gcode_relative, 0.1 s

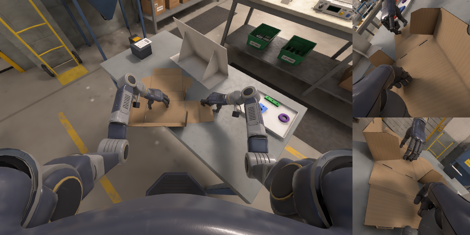R 524 -189 811, 9 20 -97, 38 90 22, 29, tips 17 17 107, 16 78 107, 6 44 74, -10 40 66, -21 39 60. L 534 102 816, 4 -1 -100, -16 99 -1, 83, tips 15 3 124, 21 -96 125, 4 -94 125, -12 -96 122, -28 -97 106. Base. Head 0 60. Camera 95 -4 1454, 50 0 -87, 0 -100 0

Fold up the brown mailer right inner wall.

T1 G91 G1 X0.1 Y0.2 Z0.8 A0.0 B0.0 C0.0 S14.5
T2 G91 G1 X0.0 Y0.0 Z0.0 A0.0 B0.0 C0.0 S67.9
